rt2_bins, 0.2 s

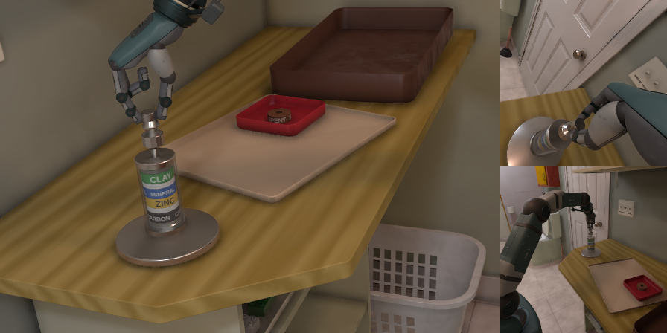R 722 220 205, 0 0 -100, 95 30 -1, 8, tips 15 29 124, 16 60 125, 7 45 62. Base. Camera 374 1159 565, 20 -89 -42, -98 -17 -10

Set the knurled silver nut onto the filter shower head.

0 129 128 127 128 128 128 255 128 128 128 128 128 128 128 128 128 128 128 128
